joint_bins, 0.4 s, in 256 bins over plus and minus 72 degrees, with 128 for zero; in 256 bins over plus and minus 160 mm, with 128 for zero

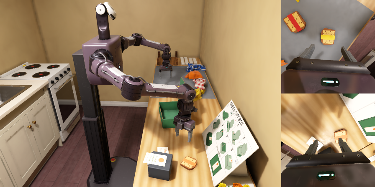R joints 77 45 -93 73 -76 -6 65, 533 -297 127, 0 -1 -100, 79 -61 1, 69. L joints 78 75 -99 65 -70 6 10, 416 599 122, 0 -1 -100, -94 -34 0, 92. Torso joints 878. Base. Camera 445 -1225 870, -14 88 -45, 99 13 -4

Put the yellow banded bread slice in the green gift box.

128 130 129 134 127 126 132 161 127 130 128 129 129 129 127 212 128 131 125 128
